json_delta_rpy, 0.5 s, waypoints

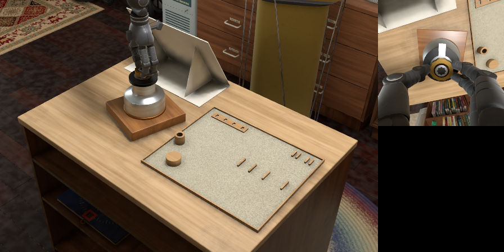R 629 -488 213, -1 0 -100, 74 68 0, 45, tips 0 -35 176, 15 32 177, -15 34 177. Base. Camera 2101 -10 1175, -77 -16 -62, -21 98 0

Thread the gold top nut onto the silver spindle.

{"arm": {"position": {"x": 1.0, "y": 0.4, "z": -1.1}, "rotation": {"roll": -0.5, "pitch": -0.5, "yaw": -50.9}, "grip": 0.20, "thumb": {"thumb_x": 0.0, "thumb_y": 16.8, "thumb_z": -4.8}, "index": {"index_x": 0.0, "index_y": -11.4, "index_z": -2.2}, "middle": {"middle_x": 0.0, "middle_y": -12.4, "middle_z": -2.7}}}
